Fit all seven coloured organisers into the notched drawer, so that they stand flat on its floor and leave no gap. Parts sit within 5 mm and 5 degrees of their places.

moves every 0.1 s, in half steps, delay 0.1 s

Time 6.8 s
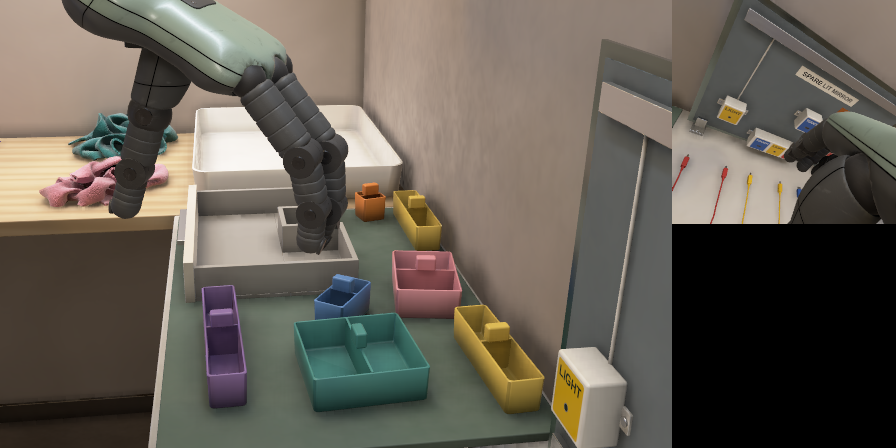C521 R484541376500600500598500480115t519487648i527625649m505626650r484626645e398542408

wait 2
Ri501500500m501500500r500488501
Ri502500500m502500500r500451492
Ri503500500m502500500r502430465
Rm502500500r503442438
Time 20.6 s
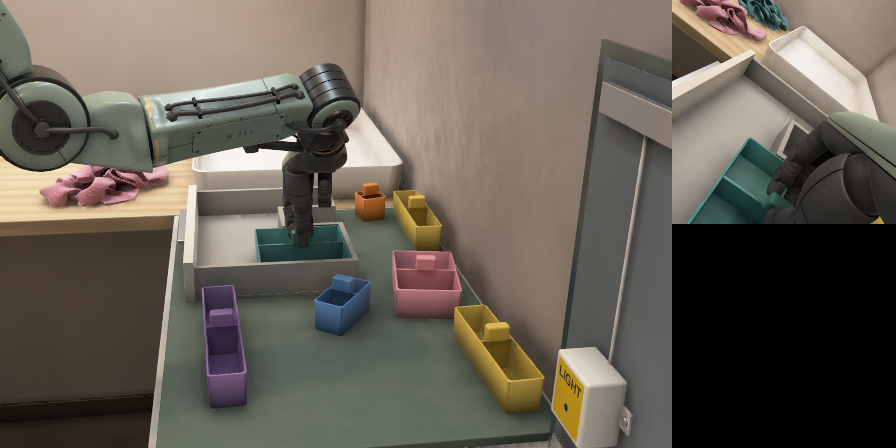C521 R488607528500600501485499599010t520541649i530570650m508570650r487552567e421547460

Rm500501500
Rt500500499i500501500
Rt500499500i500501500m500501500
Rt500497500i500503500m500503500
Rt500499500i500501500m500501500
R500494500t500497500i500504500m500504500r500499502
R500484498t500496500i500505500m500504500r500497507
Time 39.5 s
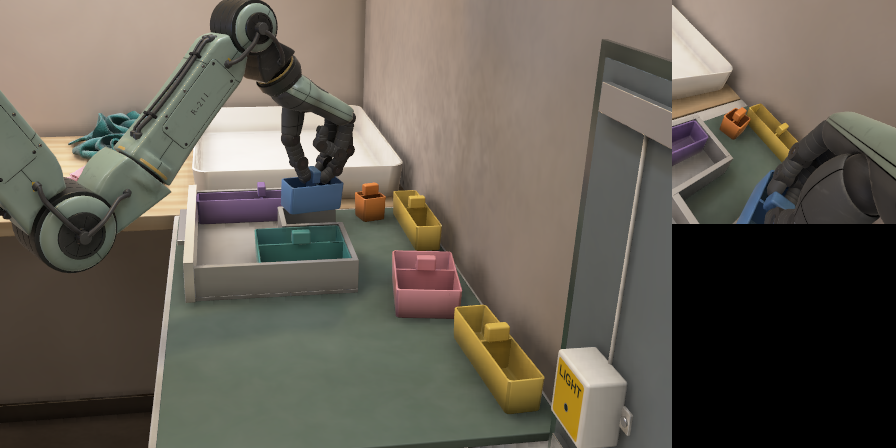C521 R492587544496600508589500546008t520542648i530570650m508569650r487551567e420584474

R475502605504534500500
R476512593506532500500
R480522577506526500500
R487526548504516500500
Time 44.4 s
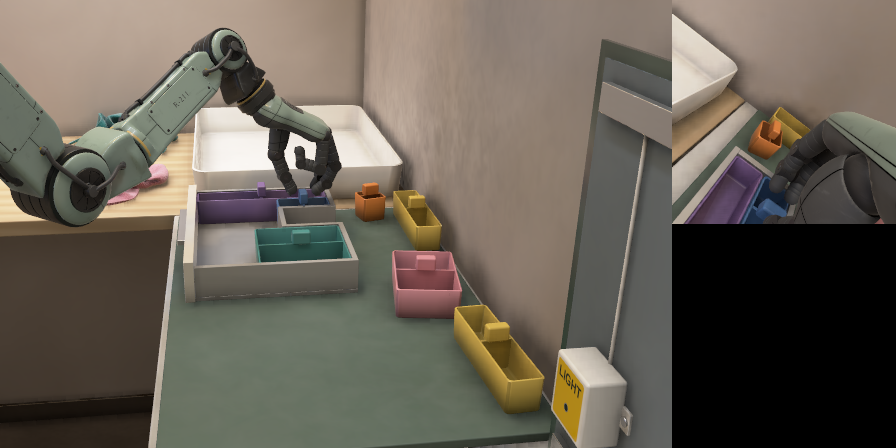C521 R487602573505600502598495519023t519535648i530577650m508577650r487549574e413577492

R514474508494476500500r500500504
R518492510492470498500t500500501
R520500512492466498500
R518500512492464498500r500500501
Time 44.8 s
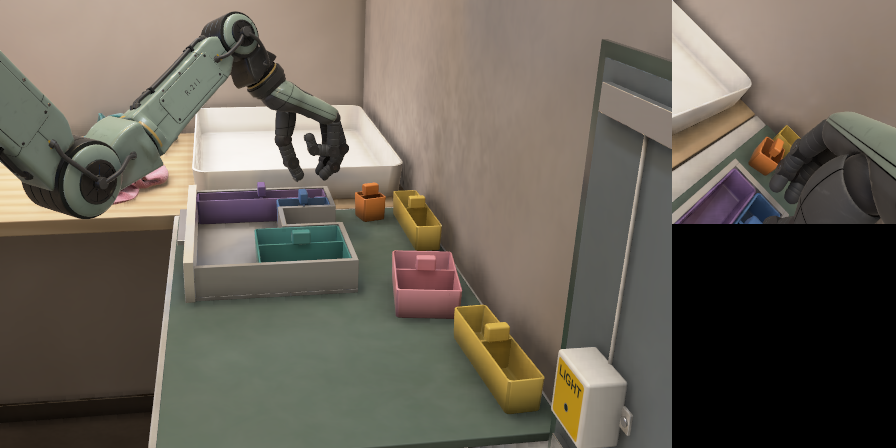C521 R490597575506600498592496538024t519535649i530577650m508577650r487548579e417575494

R520498512492464496500
R518500512492464496500
R518500510494464496500
R518500512494464494500
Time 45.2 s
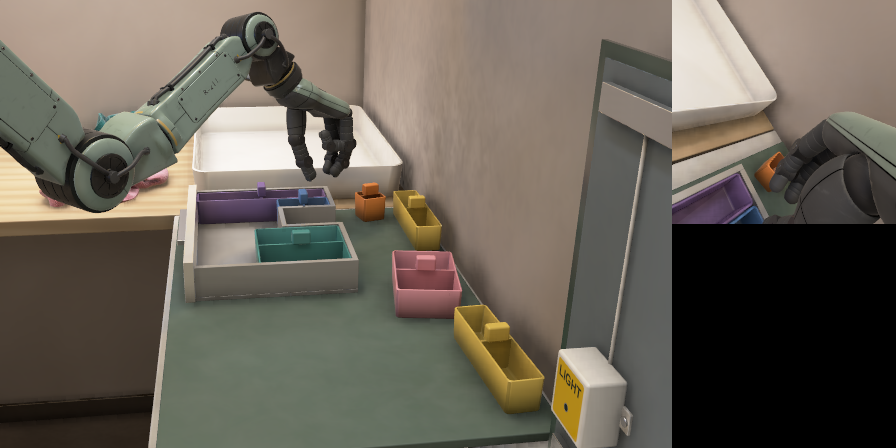C521 R494597577509599493578497562024t519535649i530577650m508577650r487548580e421573494

R518500512494464494500
R518500510496466494500
R518500510496466494500
R518500510496464492500
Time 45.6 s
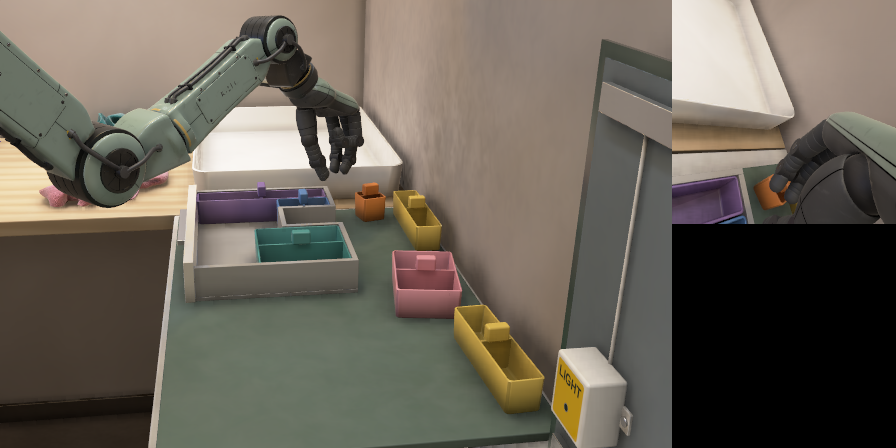C521 R499597579516598492558497581024t519535649i530577650m508577650r487548580e425571494

R518500510496464492500
R516500510496464492500
R518500510496464492500
R518500510496464492500
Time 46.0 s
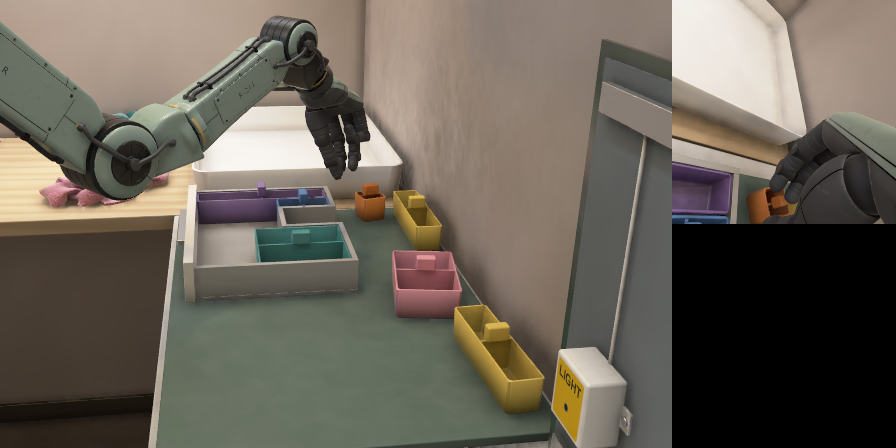C521 R503597582524597493534498594024t519535649i530577650m508577650r487548580e429568494

R518500510498464492500
R518500508500466492500
R518500508500466492500
R518500508500464492500
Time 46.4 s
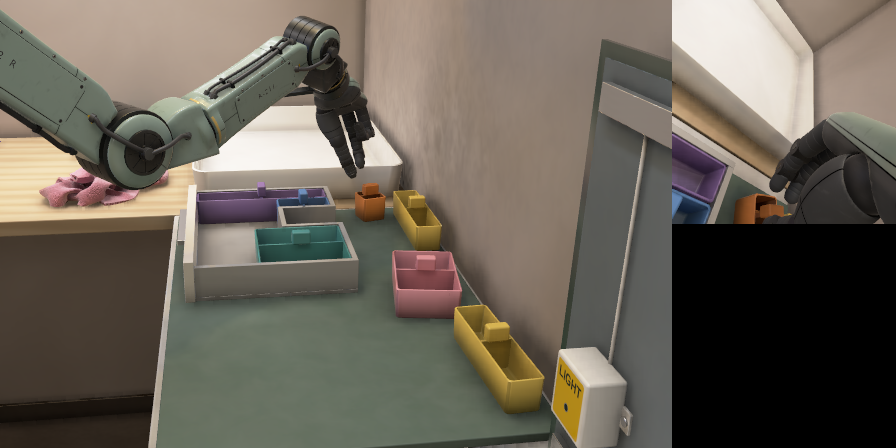C521 R507597584532595499507499600024t519535649i530577650m508577650r487548580e434565494

R518500508500464492500
R518500510500464490500
R518500508502464490500
R518502506502466492500
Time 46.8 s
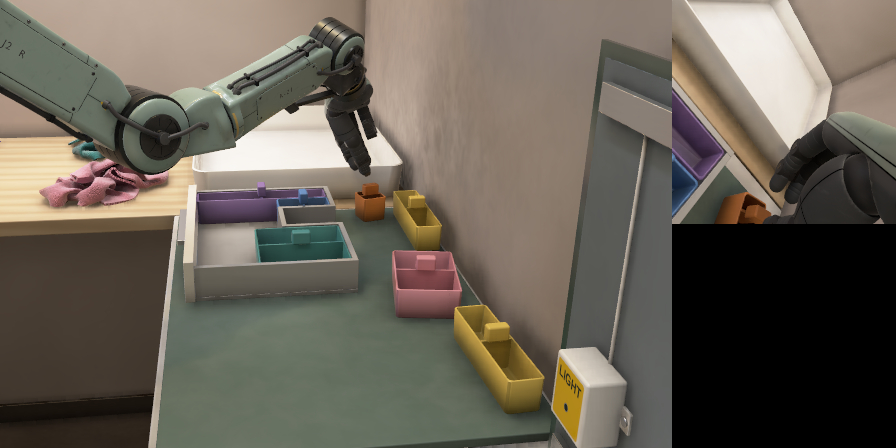C521 R512597587537592508479500598024t519535649i530577650m508577650r487548580e439560495

R516506506502472494500
R512512504502480496500
R506518502502488498500
R502518502500494498500
